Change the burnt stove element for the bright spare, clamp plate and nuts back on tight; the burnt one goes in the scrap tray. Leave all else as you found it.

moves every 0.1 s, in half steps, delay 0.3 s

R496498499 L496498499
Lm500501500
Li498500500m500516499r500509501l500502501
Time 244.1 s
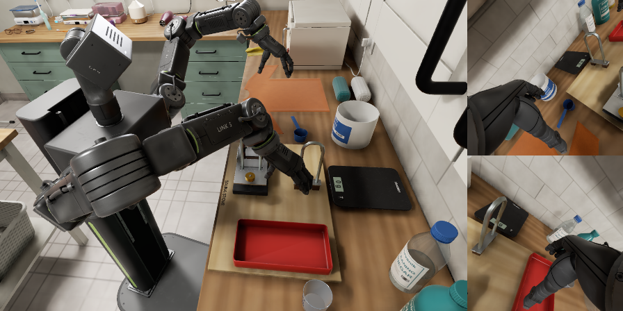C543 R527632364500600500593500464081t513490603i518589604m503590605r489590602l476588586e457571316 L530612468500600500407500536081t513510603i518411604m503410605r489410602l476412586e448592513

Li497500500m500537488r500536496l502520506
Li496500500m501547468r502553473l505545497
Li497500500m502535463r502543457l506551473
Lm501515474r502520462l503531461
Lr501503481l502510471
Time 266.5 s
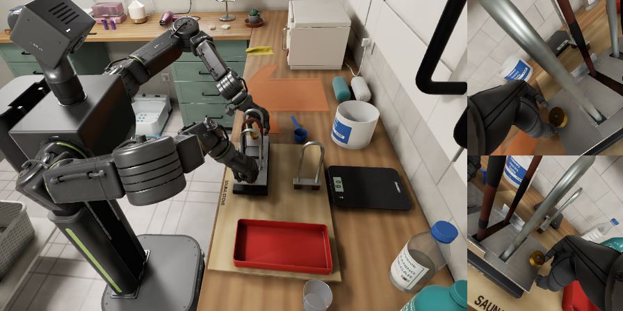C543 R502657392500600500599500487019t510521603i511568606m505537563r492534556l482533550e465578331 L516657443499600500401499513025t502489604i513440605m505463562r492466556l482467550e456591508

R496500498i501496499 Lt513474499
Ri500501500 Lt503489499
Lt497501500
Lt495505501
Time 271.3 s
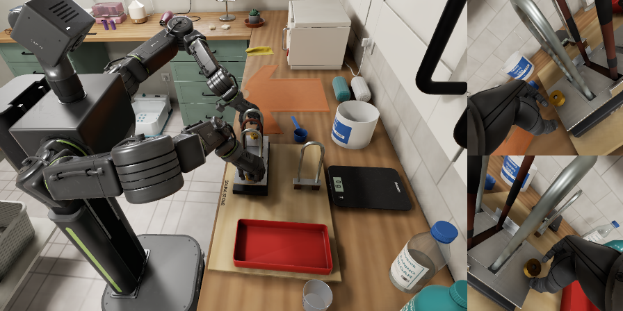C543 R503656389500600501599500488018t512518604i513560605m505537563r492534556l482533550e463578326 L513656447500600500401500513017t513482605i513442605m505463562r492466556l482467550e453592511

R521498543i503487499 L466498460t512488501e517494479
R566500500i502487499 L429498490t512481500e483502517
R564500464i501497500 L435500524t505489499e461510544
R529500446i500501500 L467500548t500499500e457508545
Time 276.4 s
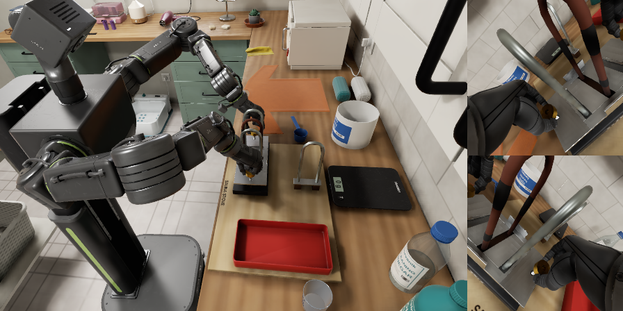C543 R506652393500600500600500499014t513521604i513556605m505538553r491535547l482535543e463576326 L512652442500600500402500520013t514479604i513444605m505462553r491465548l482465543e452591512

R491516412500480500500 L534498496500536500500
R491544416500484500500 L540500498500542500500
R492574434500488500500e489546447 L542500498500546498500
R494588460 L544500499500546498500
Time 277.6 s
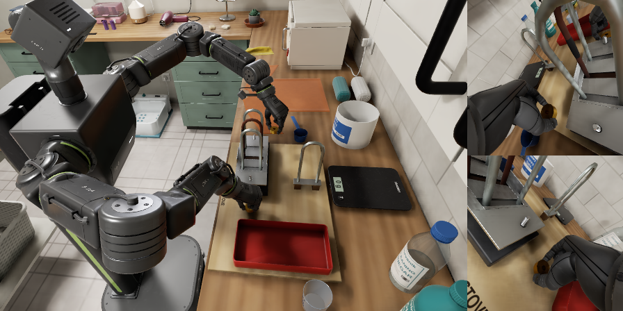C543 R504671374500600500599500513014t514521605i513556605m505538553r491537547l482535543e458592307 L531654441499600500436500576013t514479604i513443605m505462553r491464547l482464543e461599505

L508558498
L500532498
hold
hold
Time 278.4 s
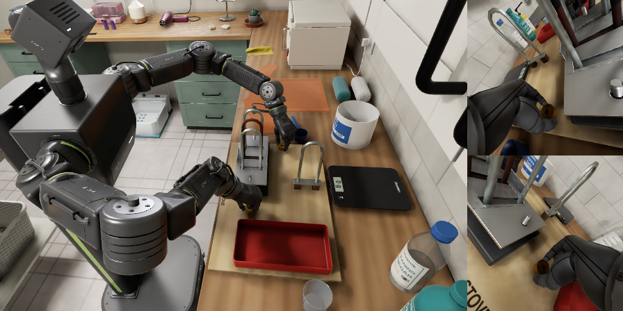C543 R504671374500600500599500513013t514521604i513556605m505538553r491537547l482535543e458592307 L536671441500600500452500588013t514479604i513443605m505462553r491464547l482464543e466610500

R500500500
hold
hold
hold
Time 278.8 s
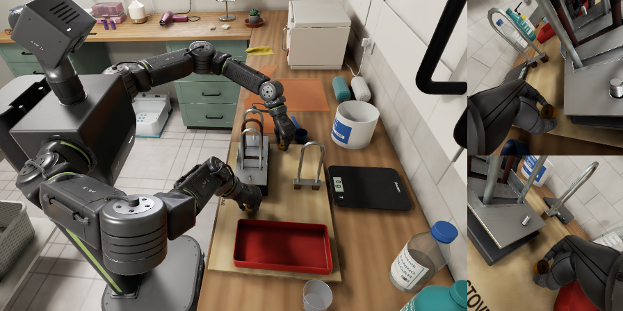C543 R504671374500600500599500513013t514521604i513556605m505538553r491537547l482535543e458592307 L537671441500600500453500588013t513478604i513443605m505462553r491464547l482464543e466610500

Rt500511497i501490497 Lt501489497i501511497
Rt500504499i500497499 Lt500496499i500504499
Rt500499500i500501500 Lt500501500i500499500
Rt500499500 Lt500501500i500499500
Rt500498500i500501500 Lt500502500i500498500
Rt500498500i500502500 Lt500502500i500498500
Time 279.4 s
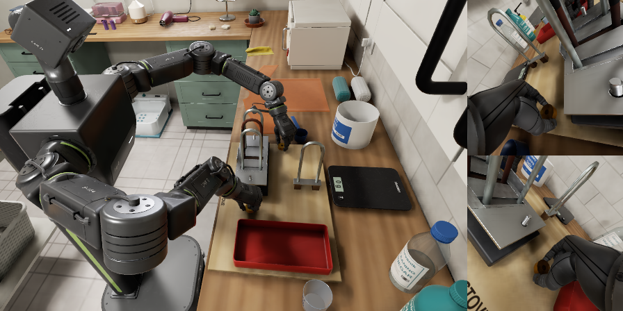C543 R504671374500600500599500513015t514521604i513558605m505538553r491537547l482535543e459592307 L537671441500600500453500588015t513480604i513442605m505462553r491464547l482464543e466610500

Rt500494500i500506500m500500501r500499501l500500501 Lt500505500i500495500m500500501r500501501l500501501
Rm500499505r500500503l501498502 Li500495500m500501505r500502503l500500502
Rt499496500m500500505r500499504l500499504 Lm500500505r500501505l500501503
Rt499499500m500500505r500497504l500499503 Lm500500505l501502505
Rm500500505r500498504 Lm500500505r500500502l501501503
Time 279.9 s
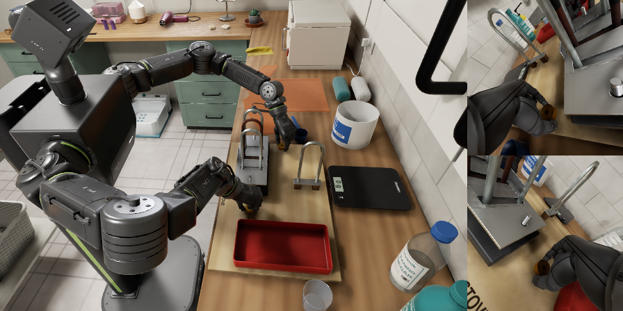C543 R504671374500600500599500513021t514516604i513562605m505538554r492536548l482535543e459592307 L537671441500600500453500588021t512483604i513438605m505462554r491465547l481465543e466610500

Rm500499504r500500503l500500503 Lr500500502
R498496500r500500503 L498496500l500500501
R498480500 L498476498r500500502e504484498
R496458500 L496452498502498500500r500500502l500500501e498470500
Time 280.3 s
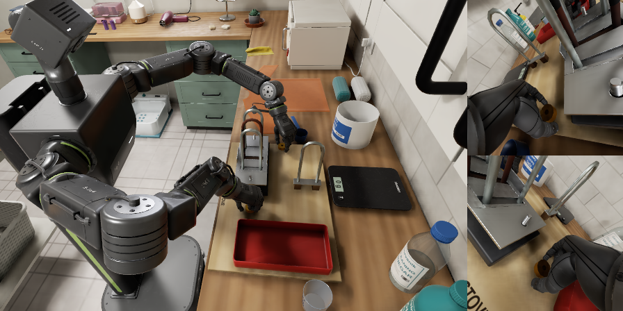C543 R504671374500600500599500513024t513514604i513564605m505537561r492534553l482533547e459592307 L537671441500600500453500588024t512485604i513436605m505463561r492466552l482466548e466610500

R496434498l501500501 L488422501502494500500l500500501e492454508
R496418502500502500500 L480406501500486500500e481446519
R497410520500506498500 L466410502498476498500r500500501e472446530
R497416544500510494500 L454430501498464498500
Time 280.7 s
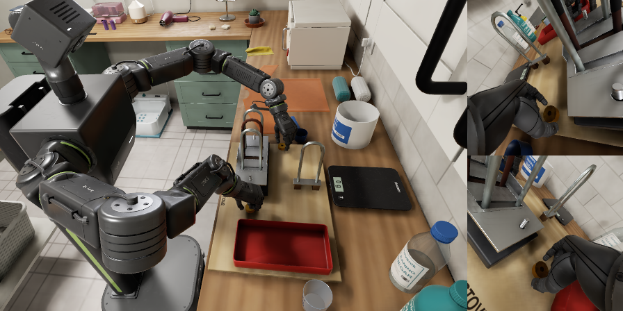C543 R504667374500600500599500513024t513514604i513564605m505536562r492534555l482533549e457588306 L536666441500600500453500588024t512486604i513436605m505463562r492466554l482466549e465605501

R498446574499512490500 L448458501498458496500
R499476592501512486500 L448478501496454496500
R501498590501510486500e545498588 L448492501496454494500
R500504572501508488500 L448498499496454496500
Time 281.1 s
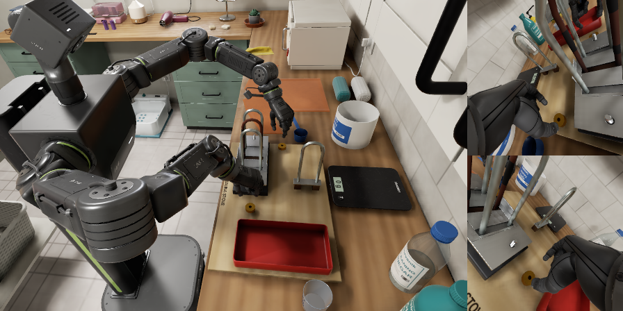C543 R504652379502600500600498509024t513514604i513564605m505536562r492534555l482533550e457580311 L531652441501600500439501579024t512486604i513436605m505463562r492466555l482467549e459596507

R498504542 L448502497496454496500
L448502495496454496500
L448502497496454494500
L450502497496456494500
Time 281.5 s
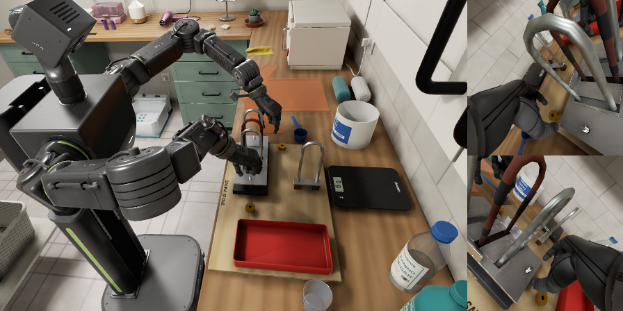C543 R505651393510600500599490503024t513514604i513564605m505536562r492534555l482533550e464580324 L522650441505600499420505559024t512486604i513436605m505463562r492466555l482467549e453592512

L458500498496462494500e494502504
L468500498496472496500
L482500497498482498500
hold
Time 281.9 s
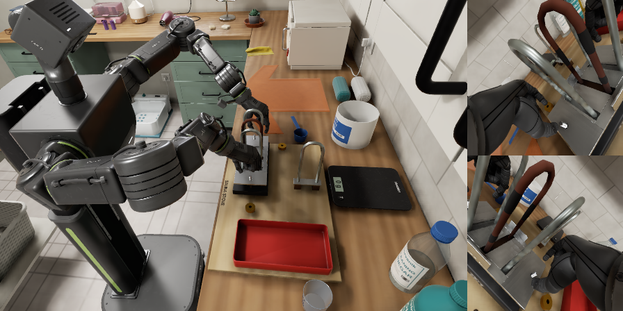C543 R505651394510599500599490502024t513514604i513564605m505536562r492534555l482533550e464580325 L513651441509600498407509536024t512486604i513436605m505463562r492466555l482467549e450593514

L496500498
hold
hold
Lt500502501i499497500m500500501
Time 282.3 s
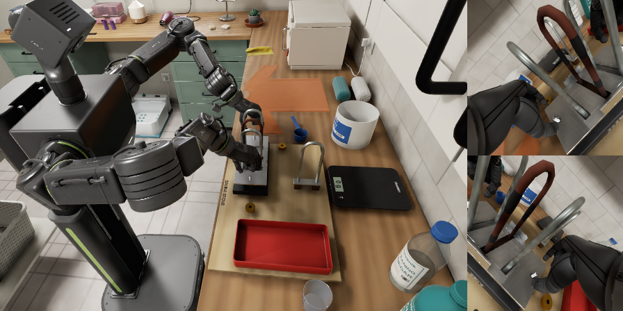C543 R505651394510599500599490502024t513514604i513564605m505536562r492534555l482533550e464580325 L511651441510599497404511525024t512486604i513436605m505463562r492466555l482467549e450593514

Lt500512501i500485499m499498511r500501505l501501501
L498498498t500529497i502470494m498478530r499493525l501501513
Lt499536489i504463487m498445532r497463540l497483534
Lt499532485i504473488m499433516r498433529l493447532
Li503483490m500451500r499432506l491430506
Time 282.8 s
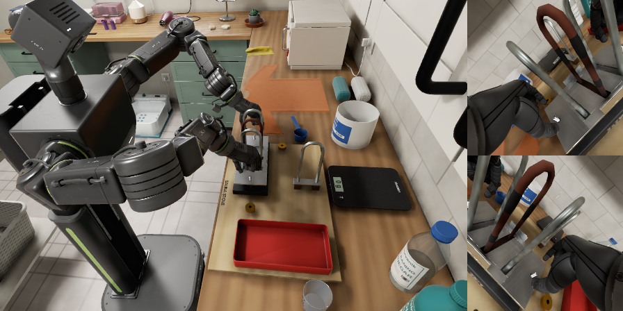C543 R505651394510599500599490502024t513514604i513564605m505536562r492534555l482533550e464580325 L511651441510599497404510525036t512493605i513426605m505462569r492467559l482467550e450593514

Lt501509493m500477494l495448489
Lt501503496i501496497m500491495r500483492l499477486
Lm500495497l500492492
Rt500499500i500503500m500500501 Lr500498499
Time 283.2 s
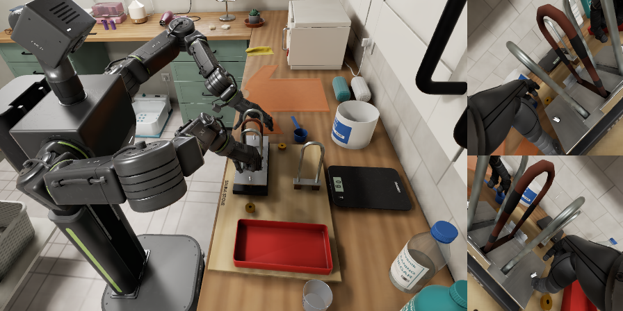C543 R505651394510599500599490502024t513514604i513564605m505536562r492534555l482533550e464580325 L511651441510599497404510525081t511529591i517392592m503396594r489399593l474409582e450593514

Rt500488501i500515499m499504511r500499504l500499501
Rt499471497i502531494m498522529r499508525l501498512
Rt500462488i504535489m498555532r497538541l497516534
Rt499468485i505528487m499567517r497570529l493552533
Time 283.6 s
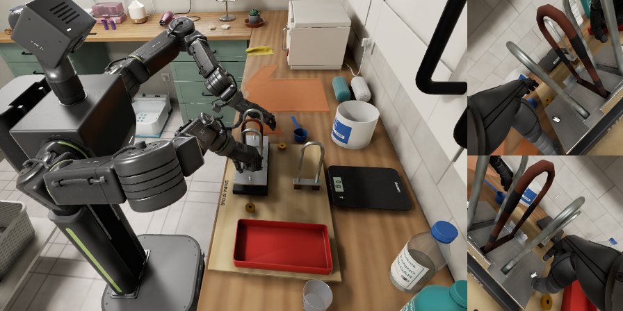C543 R505651394510599500599490502026t513513605i513566605m505536563r492534555l482533550e464580325 L511651441510599497404510525081t512531589i518390590m503389591r489389588l474395570e450593514

Rt499482487i503517489m500549500r499569506l491569509
Rt500492492m500523494l494556486
Rm500509495l498526482
Rt501499499r500504497l500509491
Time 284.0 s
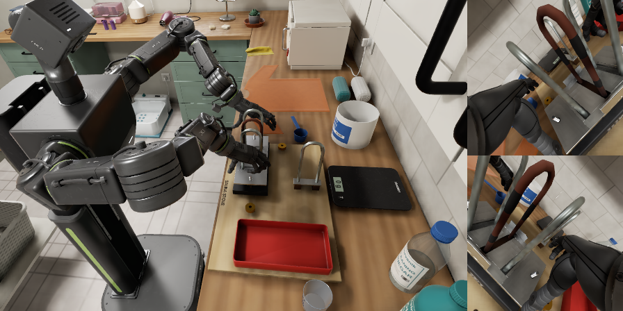C543 R505651394510599500599490502081t512473594i517605594m503595598r489584598l477564589e464580325 L511651441510599497404510525081t512531589i518390590m503389591r489389588l474395570e450593514

R498506498t501504504i500495504m500496504r500495504l502497503 L498508498t500496505i500506505m500505505r500505504l502504505
R500522498500502500500m500496504l502498503 L500524498
R500540498t500504504i500496504m500495504r500495504l501498503 L500542498t500496504i500506504m500505504r500505504l502504505
R502554498t500503503i500496504m500495504r500495504l501497503 L502554498i500506504m500506504r500505504l501505505
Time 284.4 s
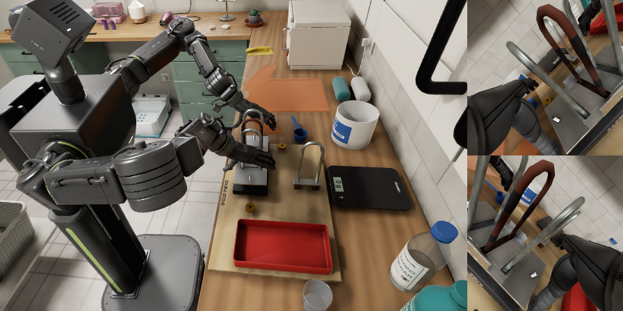C543 R505651394510599500599490502081t512469589i517610589m503610591r489610588l474605570e464580325 L511651441510599497404510525081t512531589i518390590m503389591r489389588l474395570e450593514

R500556498i500495504m500495504r500495504l501496504e515534511 L500556498t500498501i500505504m500506504r500505504l501505504
R500552498t500502501i500493504m500495503r500494504l501496504e513528511 L498552498t500498501i500504503m500505504r500505504l500505504
R498538498t500503501i500493504m500494503r500494504l500496504 L498538500t500497502i500505503m500505503r500506504l500504504
Rt500503502i500495503m500495503r500494503l500496504 Lt500497502i500506503m500505503r500506504l500506505
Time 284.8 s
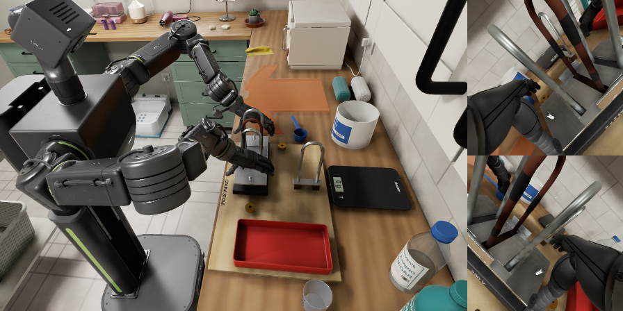C543 R506659394510599500599490501081t513474594i517604595m503603597r489603594l476600576e466586326 L511659441510599497404510525081t512526594i518398596m503397597r489396594l476401577e452597513

Ri500497503m500496503r500494503l500495504 Lt500498502i500505503m500506503r500506503
R498504498t500498499i500501500m500496503r500494503l500496503 L498502498t500502499i500499500m500505503r500506503l500504503
Rm500495503l500496503 Lt500503498m500505503r500506503l500504503
Rm500494502r500501500l500496503 Lm500505503l500504503
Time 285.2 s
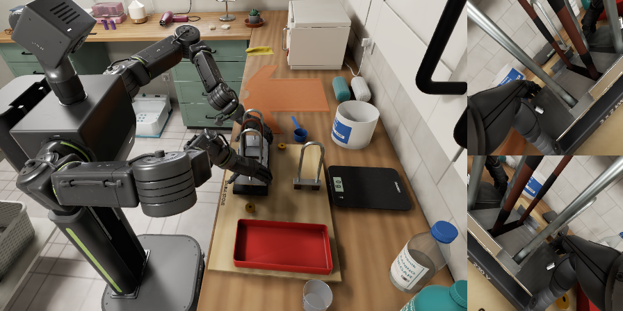C543 R506664394510599500599490502081t513476595i517598599m503596601r490596599l476595581e467588327 L511665441510599497404510525081t513524596i518402599m503403601r489403599l476408583e453599513

Rm500494502l500495503 Lm500505502r500499500l500504503
Rt500505503i500494503m500499500r500499500 Lt500494503i500506502m500501499r500501500l500501500
Rt500514507i500488504m500497500r500497501 Lt500485507i500511504m500503499r500503501
Rt500523509i500484505m500493500r500496501 Lt501477509i500514505m500506500r500505501l500498499
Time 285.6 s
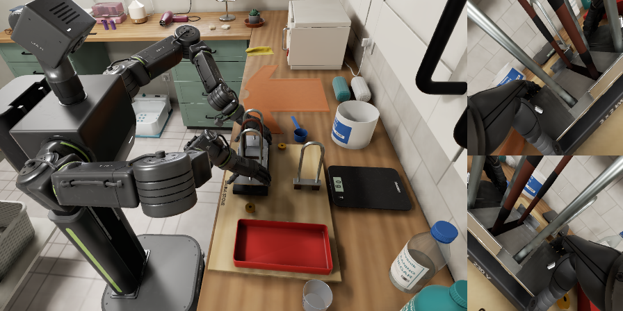C543 R506665394510599500599490502081t513474594i517599599m503592604r489593601l476590585e468588327 L511665441510599497404510525081t513526594i518401599m503408605r489408601l476413586e453599513

Rt500522508i500485505m500492501 Lt500478509i500514505m500508502r500505501
Rt500520506i500483505m500490502r500496501l500499501 Lt500481506i500516505m500510502r500506502l500501501
Rt499516505i500482506m500489502 Lt499484505i500517505m500510502
Rt499515504
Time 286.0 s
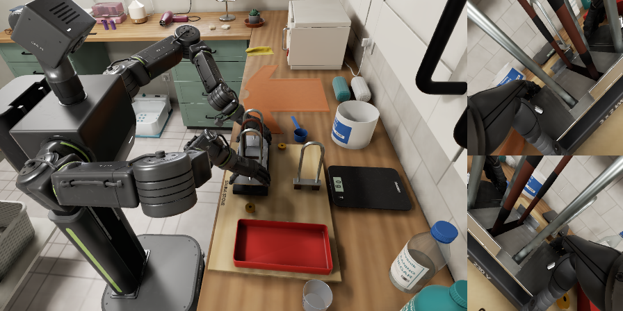C543 R506665394510599500599490501081t514483599i517595600m503590604r489591601l476587586e467588327 L511665441510599497404510525081t513517599i517404600m503409604r489409601l476412586e453599513

Rr500496501 Lr501507502
hold
R500496500 L498494498
R500480500t499514503 L498480498t500486503m501511501
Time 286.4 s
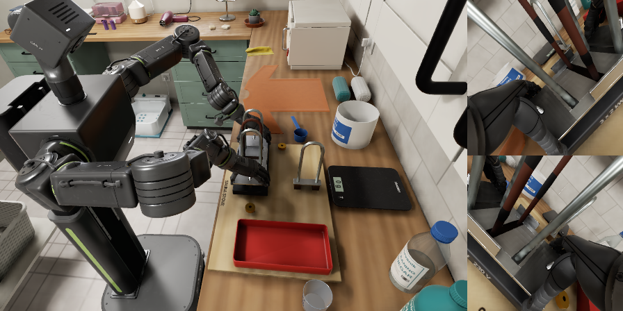C543 R505664394510600500600490502081t513485601i517596601m503590605r489591601l476586587e467588327 L511664441509600497404510526081t512516600i517404600m503410605r489409602l476414587e453599513

R498466500 L498466498e494482502
R496452498 L498454498e494474500
R494458498t499512503i500481506m501488502r500495502 L496458496t498488503r500508502
R496474498
L498488498
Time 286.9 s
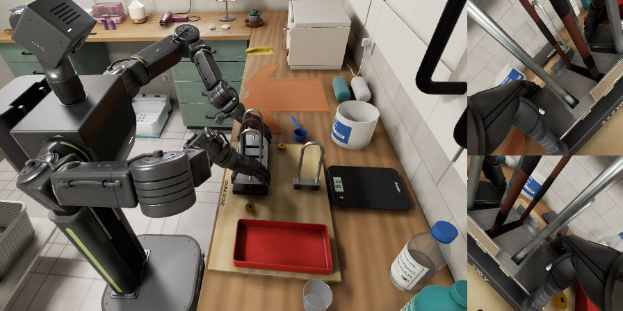C543 R506661394510599500599490502081t513485601i517596601m503590605r489591601l476586587e466585326 L511661441509600497404510526081t513515601i517404600m503410605r490409602l476414587e452597514

R500496500t498511503r501493502 Lt498489503i500517505
hold
hold
R498480500500500502500t497511502i500481505r500492502 L498478498502500502500t497489502r501508502
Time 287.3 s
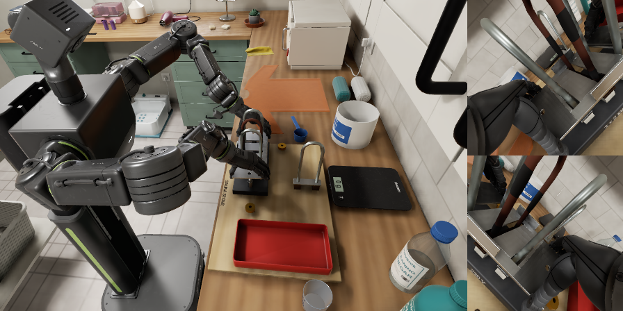C543 R505657394511599500599489502081t513484601i517596601m503590605r489591602l476586587e466584326 L511657441510599497404510526081t513516600i518405600m503410605r489410602l476414587e451595514

R500460500502500504500 L500458498502500504500
R502438500502500504500 L502436498
R500426498e479460491 L500424496502500502500
R498418498500500502500e476456493 L500416498
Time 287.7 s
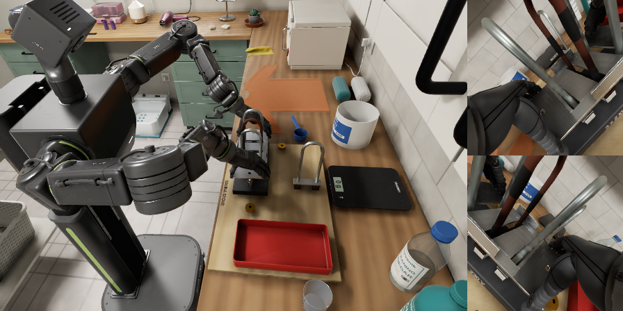C543 R506656394510599500599490502081t513484600i517595601m503590605r489590602l476586587e465582325 L511656441509600498404509526081t513516600i518405600m503410605r489410602l476414587e451594514

R498414498e474454494 L498410498
R496412500 L498410498
R498410498 L498410496500500500500i500518505m500511501r500509502e488462497
R498412498e474458498 L498412498e490462493
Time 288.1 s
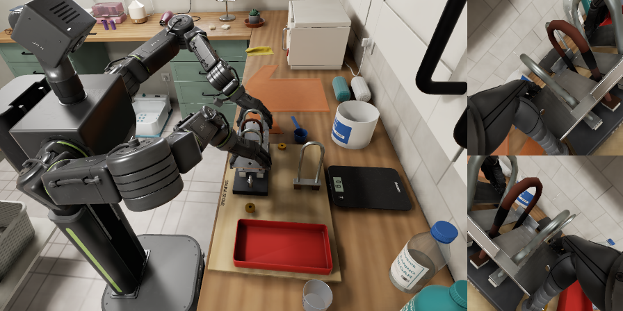C543 R506643394508600501600492501081t513484600i517595601m503590605r489590602l476586587e461575323 L512643441507600499404508526081t513515600i518405600m503410605r490410602l476414587e449588514

R498414498e466446506 L498412496
R496424500t497511503m501488501r501491502e468452508 L498422498
R496434496e474466502 L496436494
R493458476e479486481 L495456476
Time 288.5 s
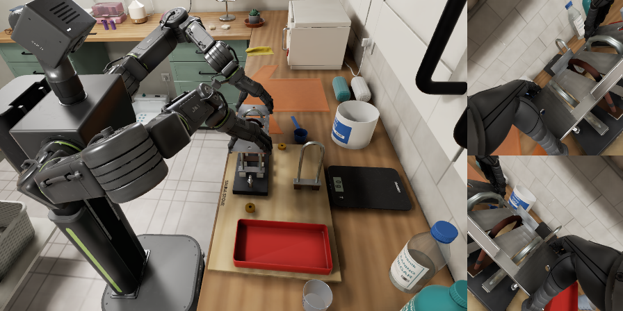C543 R506628394508600501600492501081t513484600i517595601m503590605r489590602l476586587e456567322 L512628441507600498404507526081t513515600i518405601m503411605r489410602l476414587e446582513

R493476450e477500457 L493476450
R489488418e466510430 L489488416
R486490393e453518411 L486490391
R481490379e442526401 L481488377m501511502r501510502
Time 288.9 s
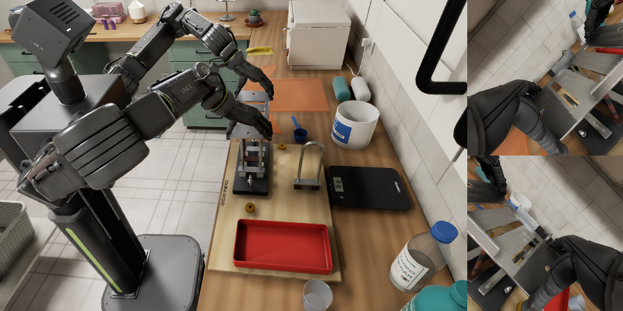C543 R506618393508600501600492501081t513483600i517594601m503589605r489589602l476586587e451563320 L511617439507600498404507526081t513516600i518405601m503411605r489410602l476414587e447578510

R479488375e434532402 L479488375
R479490375e430540406 L479490375
R481490377e427546412 L481492377
R481500379e427554418 L481502379
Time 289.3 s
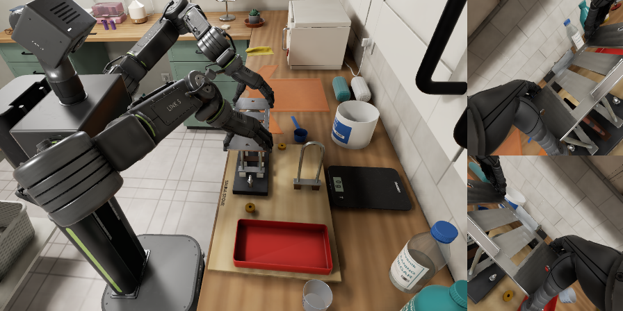C543 R504616374508600502600492501081t514483600i517594601m503589605r489589602l476586587e441566303 L509616421507600499404507526081t513516600i518406601m503411605r489411602l476414587e456570496

R481516381e430562426 L483514381
R484542391e438572436 L484540391
R484566403498502500500e447582443 L486566403
R487584415e451582453 L487584417
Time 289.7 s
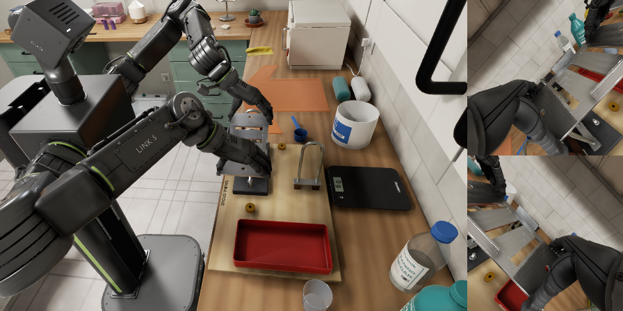C543 R501615353508600502600492502081t514483600i517594601m503589605r489589602l476586587e428576288 L506615399507600499404507526081t513516600i518406601m504411605r489411602l476414587e463565477

R487592423 L488594425500502500500
R486598427 L488596429
R486600433 L488600433
R489604445 L489604445e524556426
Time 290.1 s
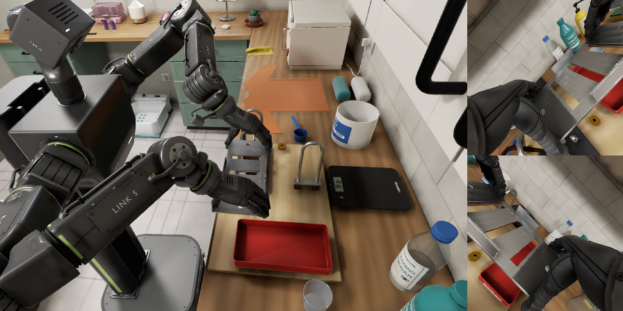C543 R498627335508600502600492501081t514483600i517594601m503589605r489589602l476586587e418590278 L504627382507600499404507526081t513516600i518406601m504411606r490411602l476414587e469568461

R492608460 L492606460e521558441
R493598480 L493596478e518552459
R496578494e502524498 L496578494e515544475
R496548502 L496548502
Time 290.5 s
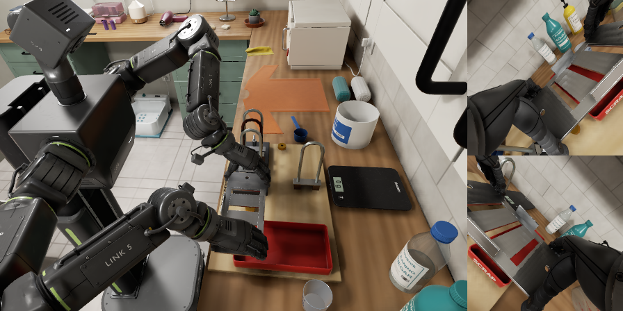C543 R497645324508600502600492501081t514483600i517594601m503589605r489589602l476586587e411601275 L503645370507600499404507527081t513516600i518406601m504411606r490411602l476414587e473578448

Rt496513503i501483505
hold
hold
hold
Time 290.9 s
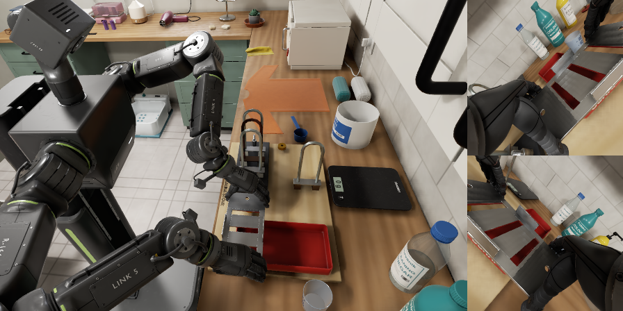C543 R496658322508600501600492501081t514483600i517594601m503589605r489589602l476586587e411604274 L503658368507600499404507527081t513516600i518406601m504411606r490411602l476414587e475584445

hold
hold
R498496504
L500498504
R498496504
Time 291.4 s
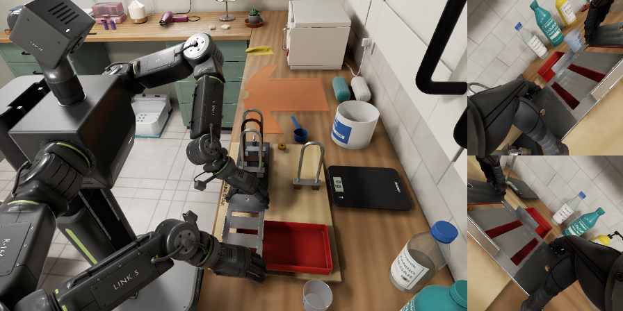C543 R496658322508600501600492501081t514483600i518595601m503589605r490589602l476586587e411604274 L503658368507600499404507527081t514516600i518406601m504411606r490411602l476414587e475584445

R498496504
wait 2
R498512502 L498512502
R498526502 L498526502
R500536504 L498536502
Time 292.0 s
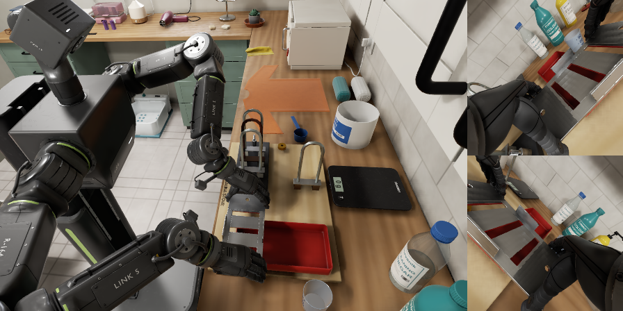C543 R496658322508600501600492500081t514483600i518595601m503589605r490589602l476586587e411604274 L503658369507600499404507527081t513516600i518406601m504411606r490411602l476414587e475584445

R500536504 L498538502
R498532504 L498532502
R496524502 L496526502
R496514502 L496514502
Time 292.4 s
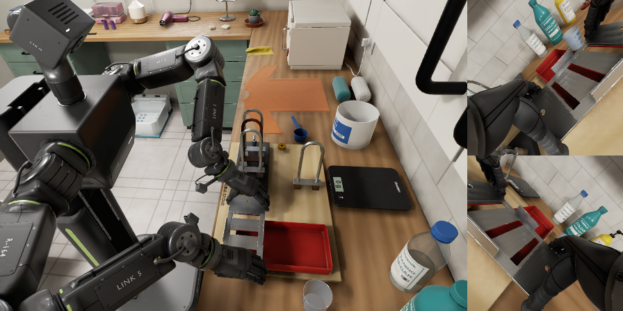C543 R497663322508600501600492500081t514483600i518595601m503589605r490589602l476586587e412605275 L503663369507600499404507527081t513516600i518406601m504411606r490411602l476414587e476587444

Le504516502
hold
hold
hold
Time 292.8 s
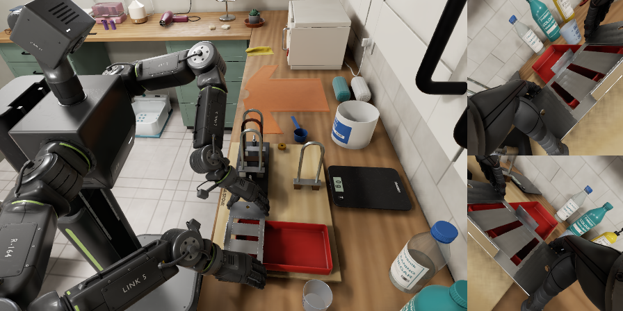C543 R497667322508600501600492501081t514483600i518595601m503589605r490589602l476586587e413605275 L503667369507600499404507527081t514516600i518406601m504411606r489411602l476414587e477590444

Rt500510503i501486504m500491501r500494502 Lt500491503i501513504m500508501r500507502
Rt499503501i500496502m500497501r500498501 Lt499497501i500504501m500503500r500502501
Rt500499500i500501500m500501500r500501500 Lt500501500i500499500m500499500r500499500
Rt500499499i500501499m500501499r500501499l500501499 Lt500501499i500499499m500499499l500499499
R500500502t500498499i500500499m500501499r500501499l500502499 Lt499501499i500499499m500499499r500499499l500498499
Rt499499499i500501499m500501499r500502499l500503498 L498500502498500500500t499501499i500499499m500498499r500498499l500497498
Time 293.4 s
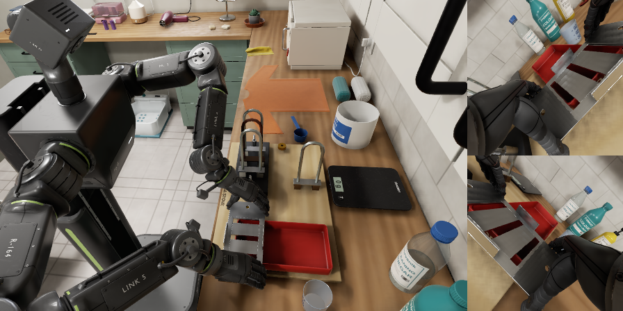C543 R496667322508600501600492501081t514482600i518597601m503591605r489591602l476586587e413605275 L503667369507600499404507527081t514517600i518404600m503410605r489409602l476414587e477591444

Rt499496497i500505496m500507495r500507496l500506496 L498500502t503505497i500494496m500493496r500493495l500492495
Rt499491492i500510492m500513491r500514490l500512490 Lt501511492i500487490m500487491r500485490l499486488
Rt498488488i500512491m500515490r500516489l498518484 Lt498511489m500485489r500484488l498484485
Rt500491492m500512491 Lt497508492i500493495m500487491
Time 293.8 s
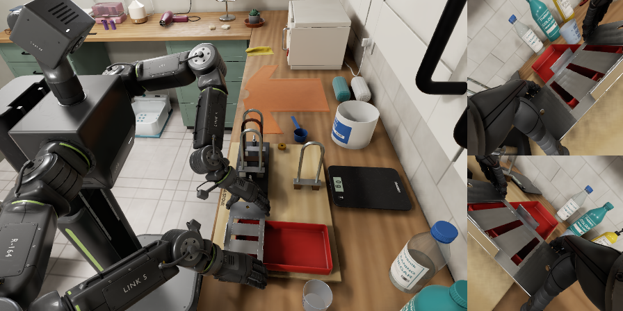C543 R497667322508600501600492501081t513479598i518599599m503594603r489594600l476588586e413605275 L503667369507600498404507527081t514520598i518401598m503406603r489406600l476412585e477591444

Ri500504497m500507494r500506495l498508491 Lt499505495r500494495
Rr500503497 Lm500497497l499496495
hold
hold
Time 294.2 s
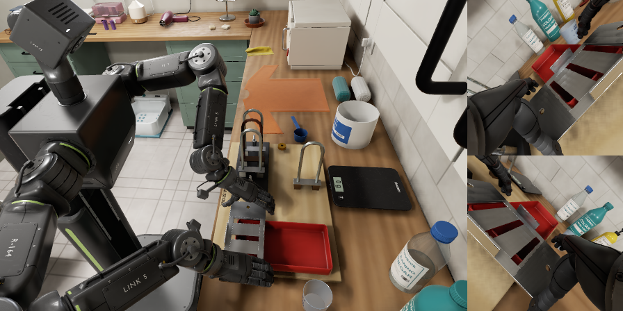C543 R497667322508600501600492501081t513469589i518610590m503609592r489610589l475604571e413605275 L503667369507600498404507527081t512531589i518390590m503390592r489391588l475398574e477591444

Ll499498497
hold
R498496502 L498496502
R498482502 L498482502
R498466502 L498466502
R498448502 L498448502
R496440502 L498440502e490462507
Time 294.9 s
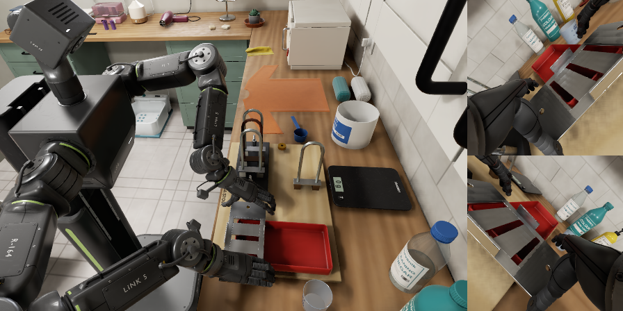C543 R497667322508600501600492501081t513468589i518610590m503611591r489611588l474605570e413605275 L503667369507600498404507527081t513531589i518390590m503389591r489389588l475396572e477591445

R496442502 L498442502
R498450502 L498450502
R498468502 L498468502
hold
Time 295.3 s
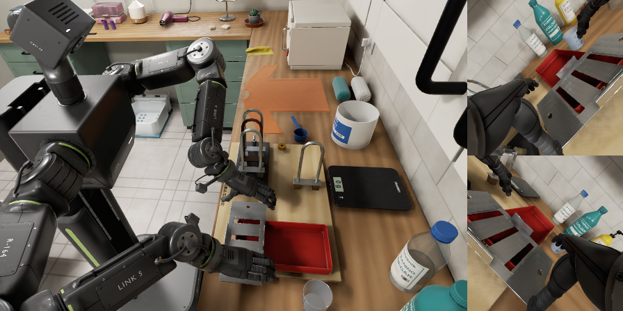C543 R497659322508600501600492501081t513468589i518610590m503611591r489611588l474605570e411604274 L503659369507600498404507527081t513531589i518390590m503389591r489389588l475397572e476585446

hold
hold
R498498502
hold
